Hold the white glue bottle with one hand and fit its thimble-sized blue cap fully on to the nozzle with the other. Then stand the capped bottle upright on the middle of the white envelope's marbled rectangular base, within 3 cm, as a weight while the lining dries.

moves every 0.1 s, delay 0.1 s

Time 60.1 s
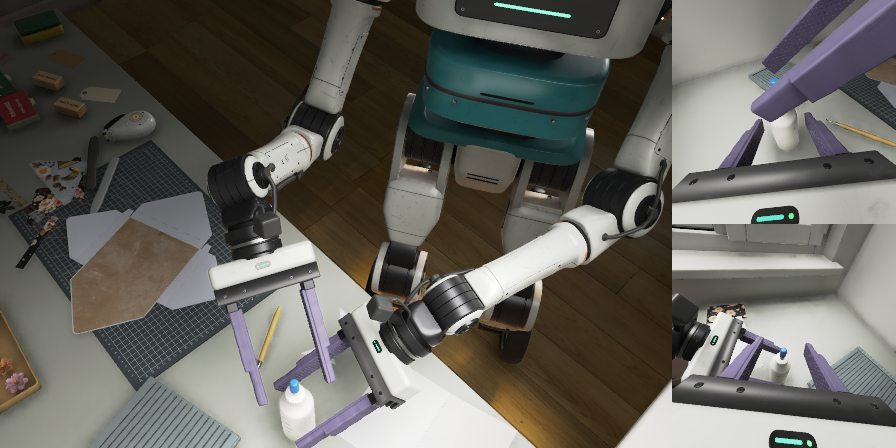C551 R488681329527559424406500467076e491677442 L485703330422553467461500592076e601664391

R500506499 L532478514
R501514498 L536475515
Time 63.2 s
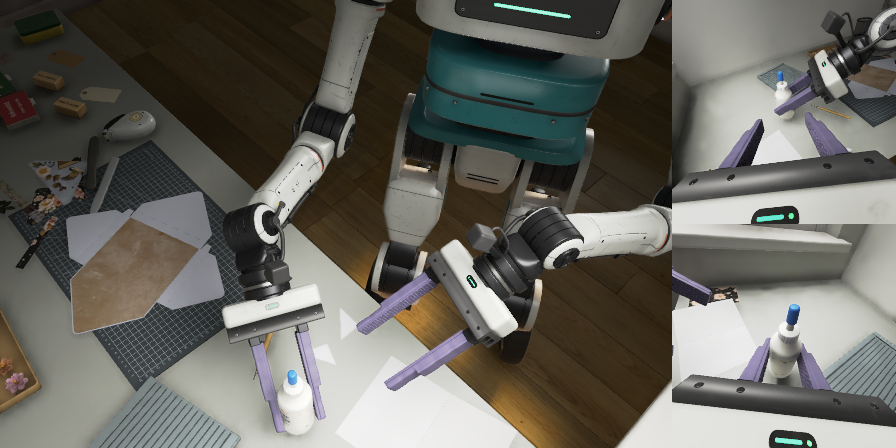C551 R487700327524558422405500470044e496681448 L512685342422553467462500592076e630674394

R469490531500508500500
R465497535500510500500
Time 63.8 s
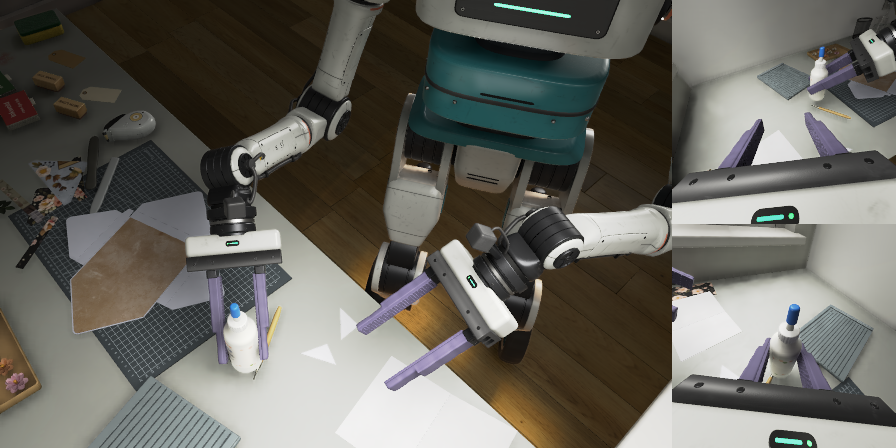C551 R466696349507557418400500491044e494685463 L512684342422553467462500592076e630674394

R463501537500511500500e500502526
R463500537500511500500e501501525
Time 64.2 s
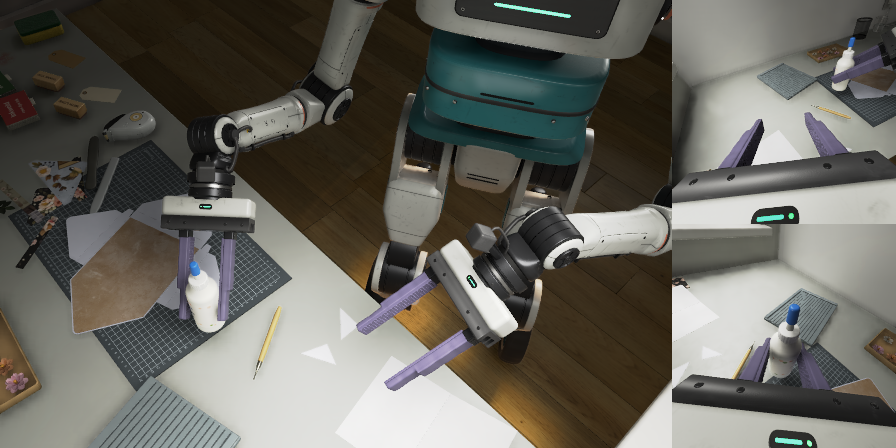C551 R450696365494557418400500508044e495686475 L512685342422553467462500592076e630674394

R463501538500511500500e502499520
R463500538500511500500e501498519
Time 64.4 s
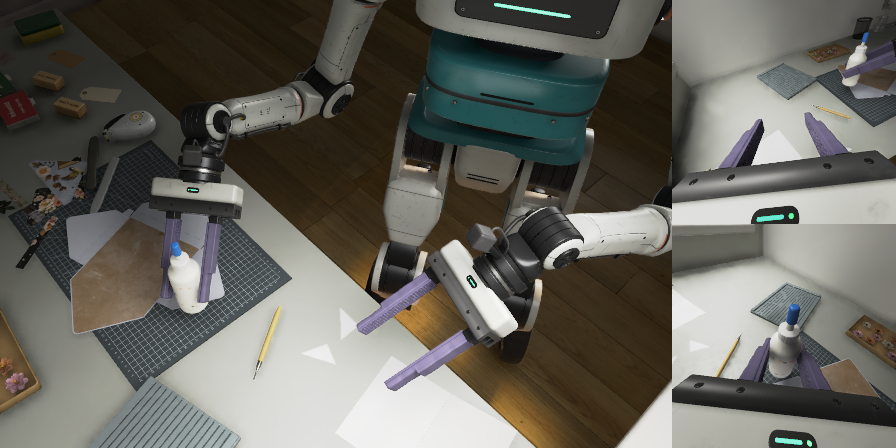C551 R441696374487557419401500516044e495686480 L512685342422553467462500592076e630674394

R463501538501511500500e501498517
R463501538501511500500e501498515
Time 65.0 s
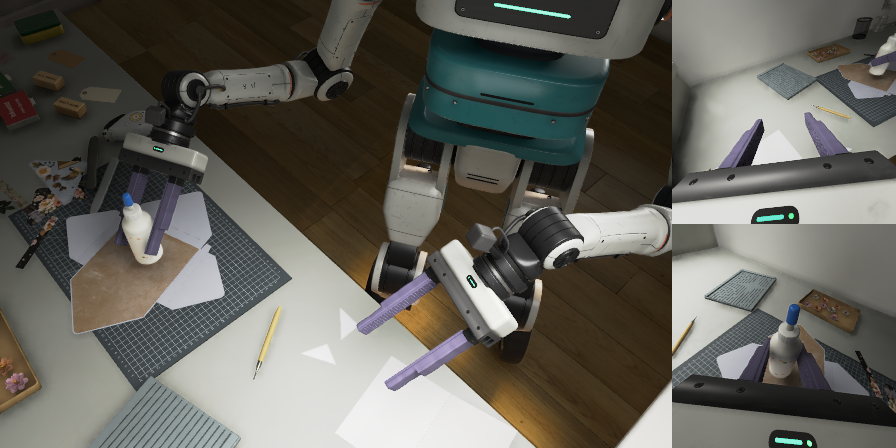C551 R418699398470557424407500537044e496685491 L512685342422553467462500592076e630674394

R493517508
R499514502
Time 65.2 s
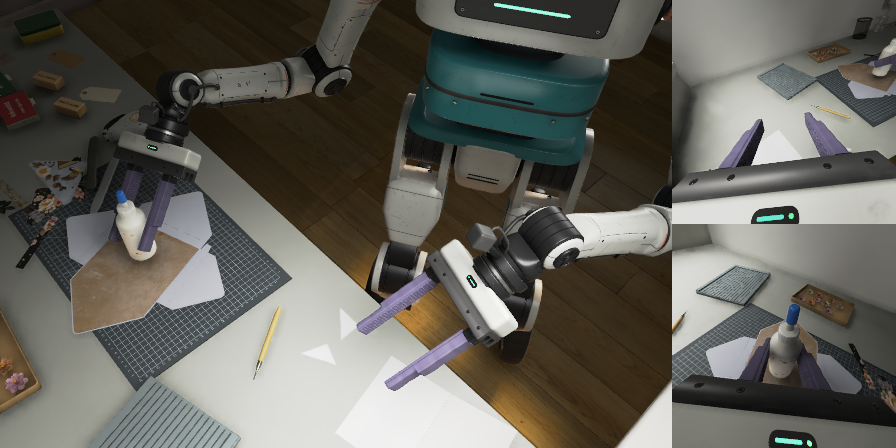C551 R415702401470557424407500537044e495684493 L512685342422553467462500592076e630674394

R500509500500501500500
R500504500
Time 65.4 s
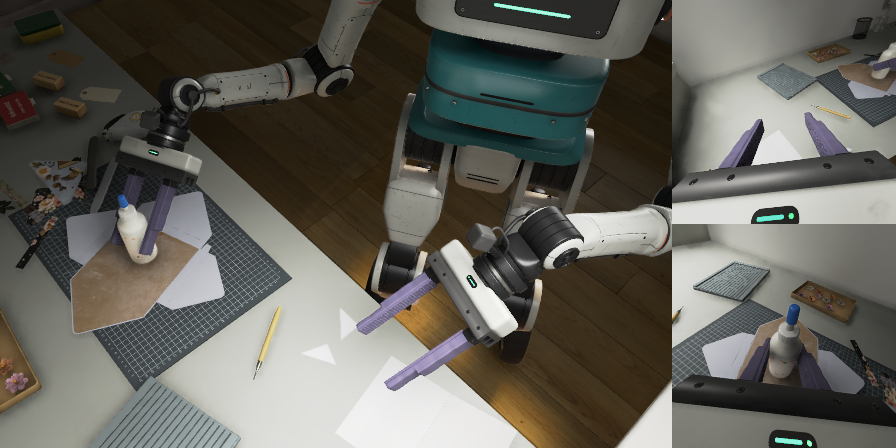C551 R415705401469557424407500538044e496684493 L512685342422553467462500592076e630674394

hold
R501501500
hold
R500501500500500500532
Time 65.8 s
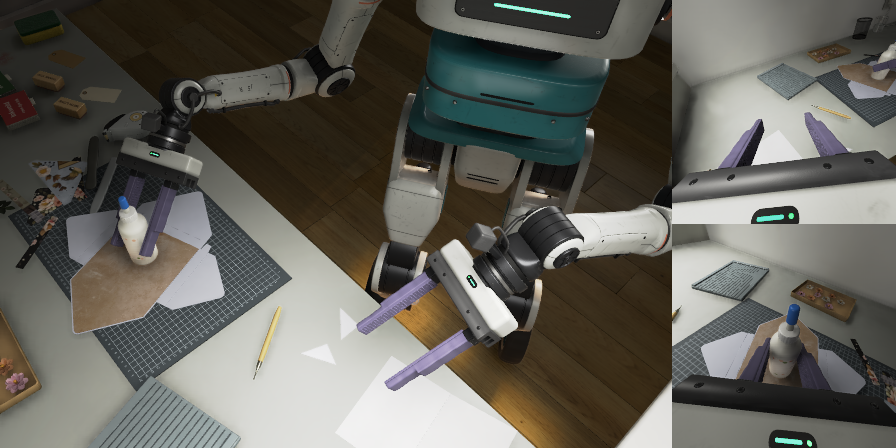C551 R415705401469557424408500538044e497684493 L512685342422553467462500592076e630674394

hold
hold
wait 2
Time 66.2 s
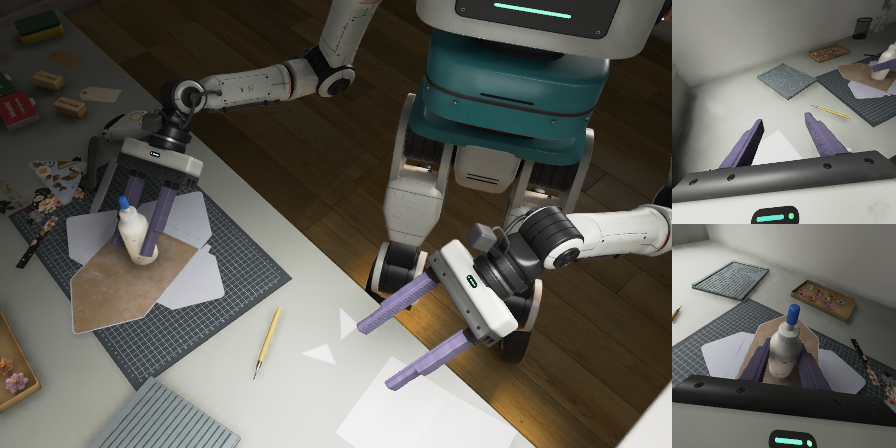C551 R415705401469557424408500538044e497684493 L512685342422553467462500592076e630674394

hold
R501499500
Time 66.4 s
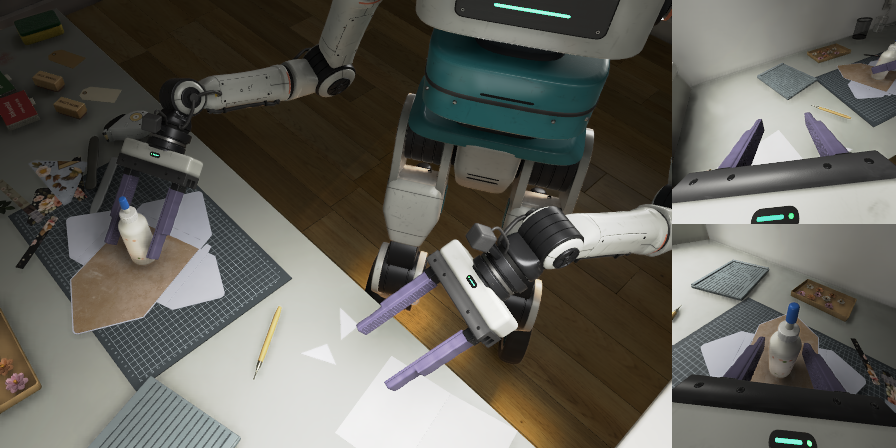C551 R415706401469557424408500538076e497684493 L512685342422553467462500592076e630674394

R502497503
R503494507
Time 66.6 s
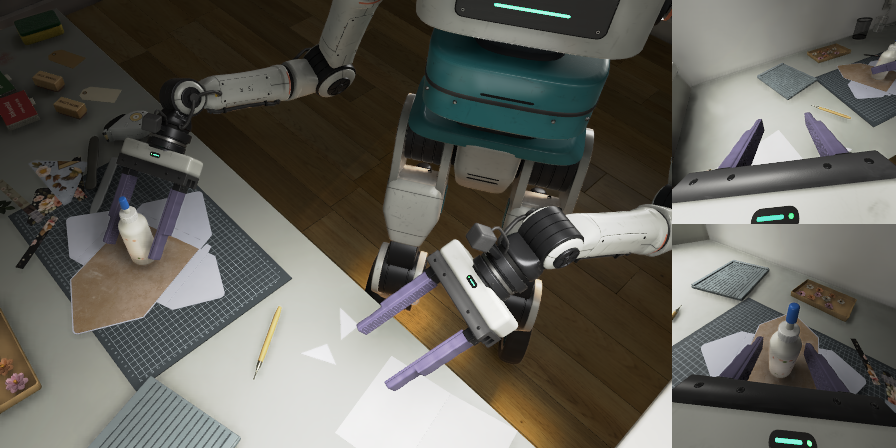C551 R415706401469557424408500538076e497684493 L512685342422553467462500592076e630674394

R506489515
R509484522
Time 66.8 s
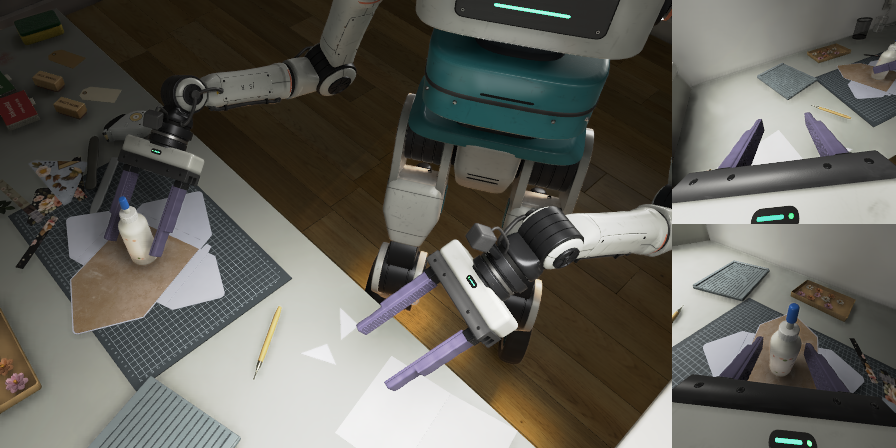C551 R416704402469557424408500538076e497684495 L512685342422553467462500592076e630674394

R511478528e510495520
R513476532e511494521
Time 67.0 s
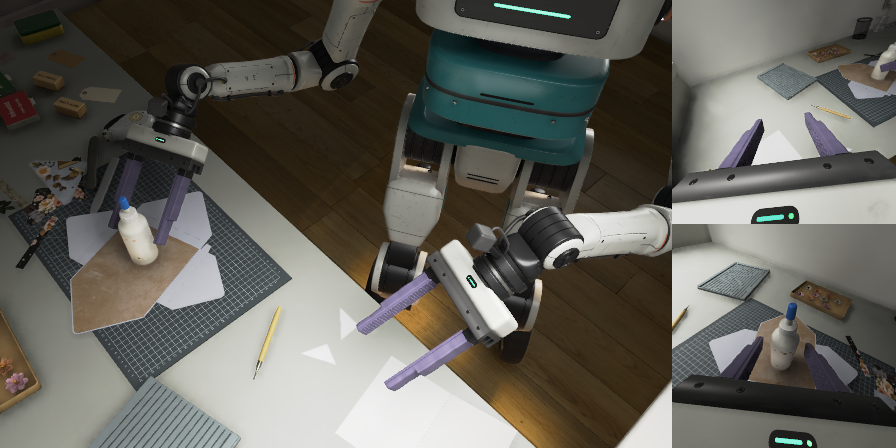C551 R418701407469557424408500538076e499683498 L512685342422553467462500592076e630674394

R512478530e510494521
R510481525e508494517
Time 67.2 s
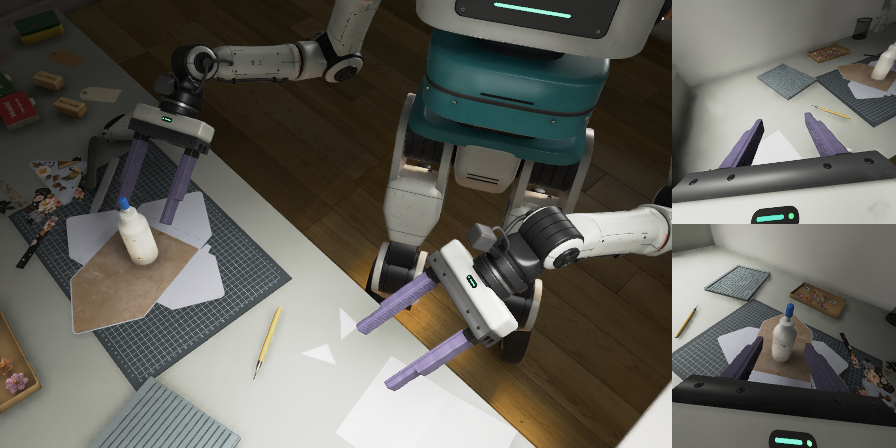C551 R421695414469557424408500538076e502682503 L512684342422553467462500592076e630674394

R507487517
R505493510
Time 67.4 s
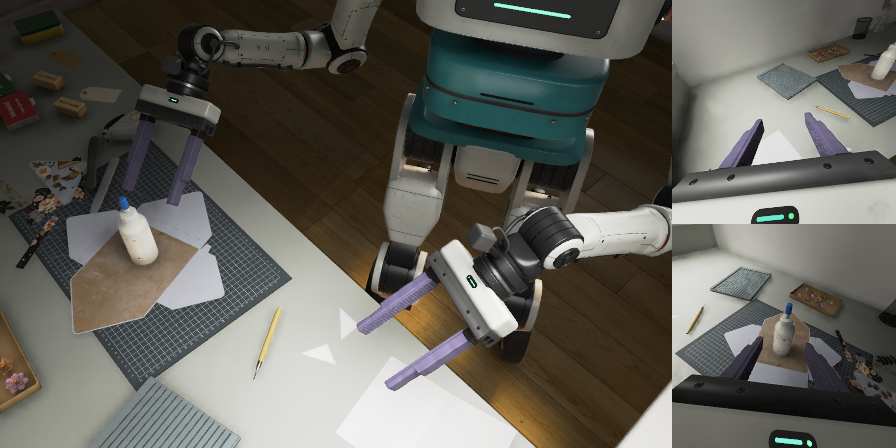C551 R423691420468557424408500538076e504681507 L512685342422553467462500592076e630674394

R502497504
R500499501
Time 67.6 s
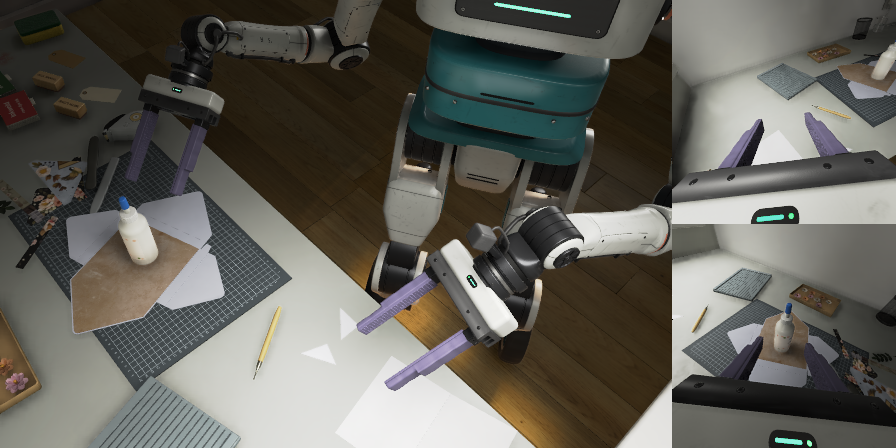C551 R424689422469557424408500538076e505680509 L512684342422553467462500592076e630674394

hold
hold
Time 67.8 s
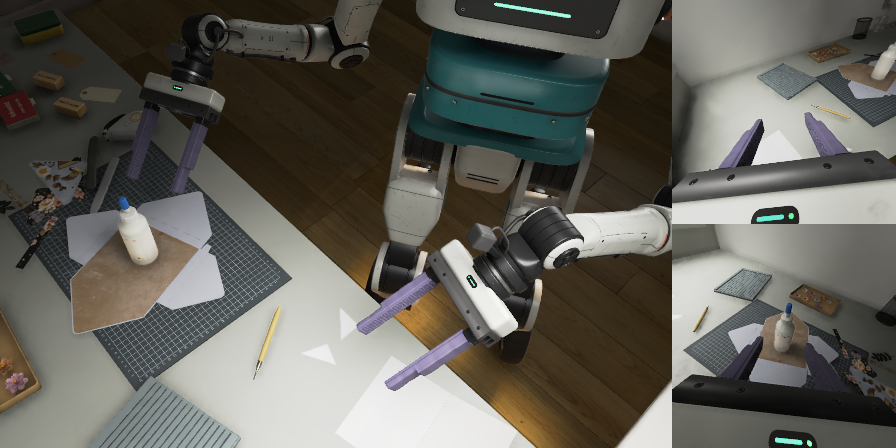C551 R424689423469557424408500538076e505680509 L512685342422553467462500592076e630674394

hold
hold
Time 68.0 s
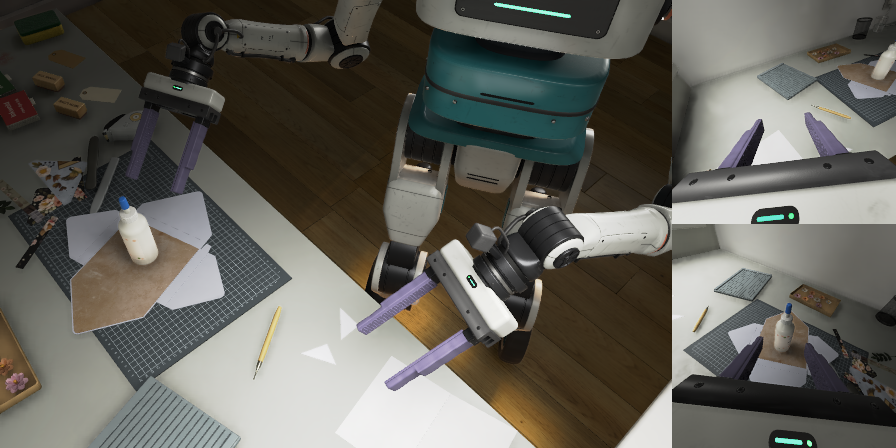C551 R424689423469557424408500538076e505680509 L512685342422553467462500592076e630674394

hold
hold
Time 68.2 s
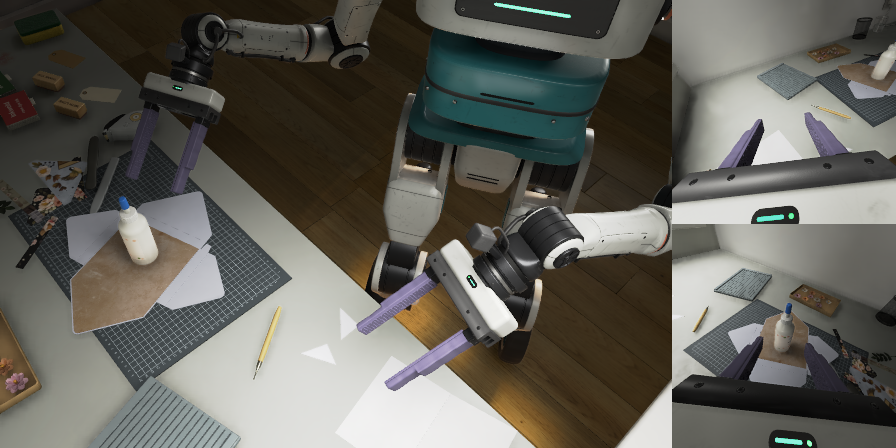C551 R424689423469557424408500538076e505680509 L512685342422553467462500592076e630674394

hold
hold
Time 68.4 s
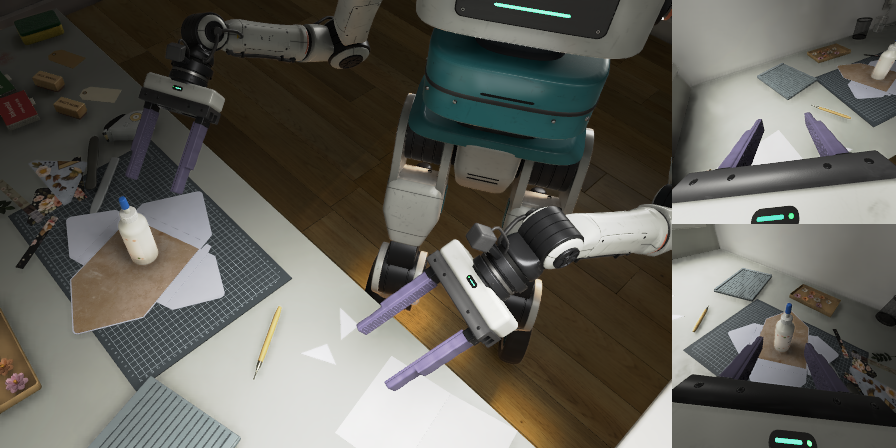C551 R424689423469557424408500538076e505680509 L512685342422553467462500592076e630674394

done
